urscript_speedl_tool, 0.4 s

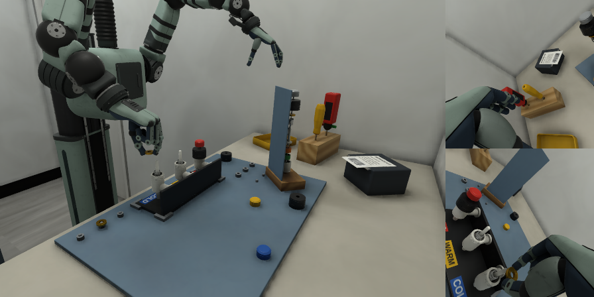R -156 206 539, 9 100 0, 99 -9 -13, 7, tips 13 25 104, 13 53 105, 6 37 55, -8 35 49. L 139 33 928, 0 100 0, -96 0 27, 81, tips 13 10 103, 18 -89 104, 3 -89 105, -11 -90 102. Base. Camera 352, 1 34 94, 100 -2 0

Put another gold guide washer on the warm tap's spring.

speedl(in_tool([0.153, 0.095, -0.003, 0.01, -0.04, 0.34]), a=5) # right
rq_move(255) # right
set_thumb([0.000, 0.000, 0.000]) # right
set_index([0.000, 0.000, 0.000]) # right
set_middle([0.000, 0.000, 0.000]) # right
set_ring([0.000, 0.000, 0.000]) # right
speedl(in_tool([-0.004, 0.000, 0.001, 0.00, 0.00, 0.00]), a=5) # left
rq_move(0) # left
set_thumb([0.000, 0.000, 0.000]) # left
set_index([0.000, 0.000, 0.000]) # left
set_middle([0.000, 0.000, 0.000]) # left
set_ring([0.000, 0.000, 0.000]) # left
set_base([0.000, 0.000, 0.000])
